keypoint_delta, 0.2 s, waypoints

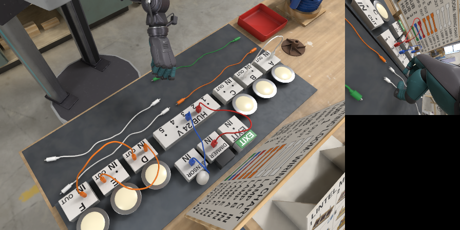R -38 656 518, -34 92 -19, 56 3 -83, 8, tips 18 29 104, 18 67 105, 7 37 87, -8 31 78, -18 32 71. Base. Camera 769, 1 87 49, 100 -1 0

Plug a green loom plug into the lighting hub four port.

R511510532470484483475483475t500500500i500500500m500500500r500500500l500500501 B500500500
